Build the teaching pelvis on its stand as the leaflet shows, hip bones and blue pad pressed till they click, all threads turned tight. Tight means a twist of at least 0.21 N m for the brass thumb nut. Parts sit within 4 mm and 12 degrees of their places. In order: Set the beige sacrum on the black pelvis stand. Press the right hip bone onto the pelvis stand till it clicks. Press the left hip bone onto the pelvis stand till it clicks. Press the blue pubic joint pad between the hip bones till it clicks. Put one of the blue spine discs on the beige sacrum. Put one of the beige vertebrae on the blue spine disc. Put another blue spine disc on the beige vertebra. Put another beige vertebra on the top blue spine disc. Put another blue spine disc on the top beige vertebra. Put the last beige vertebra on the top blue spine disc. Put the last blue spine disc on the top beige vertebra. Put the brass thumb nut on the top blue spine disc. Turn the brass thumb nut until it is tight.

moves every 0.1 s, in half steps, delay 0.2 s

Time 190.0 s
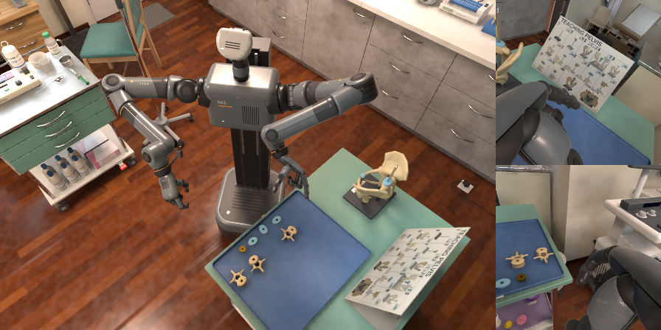C555 R430791412546589504497506400028t517516608i527577609m506543574r487540567e358735509 L530769404477556421406467504071t517513622i529395623m506456575r487459567e592706468

L484554531528474573500e550548541
L471546534528470583500e551558546
L459536532530464592500
L448518525532458601500
L442498518533452608500e543588555
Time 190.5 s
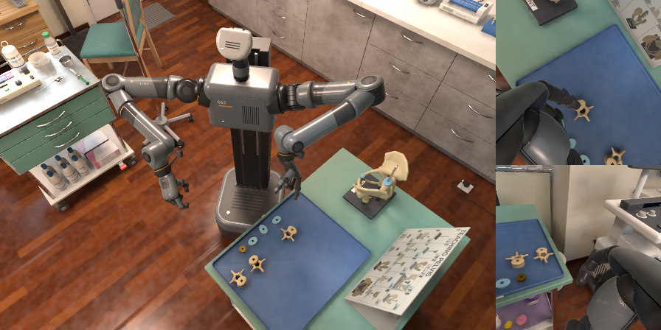C555 R431791412546589504497506400028t517516608i527577609m506543574r487540567e358735509 L523783412457551425455416469071t517513622i529395623m506456575r487459567e604720479

L443476506534446615500e536600559
L448454491536440621500e530606561
L465440474540436623500e518610556
L487432459544432627500e505614556
L515434446547432628500
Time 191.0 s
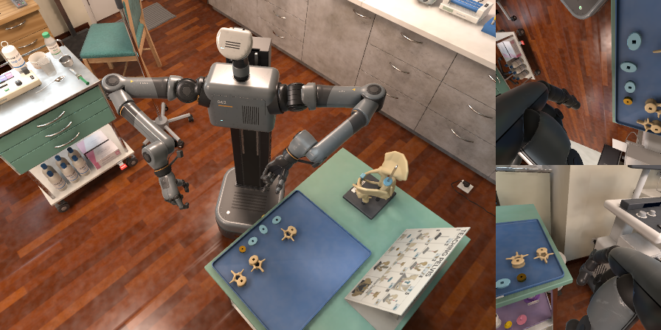C555 R431791412546589504497506400028t517516608i527577609m506543574r487540567e358735509 L509774412458528414567446450071t517513622i529395623m506456575r487459567e612744493

L540448438551430627500
L560472434557430627500
L572502437560434625500
L573534444564438621500e442618543
L567566455567440614500e434606537
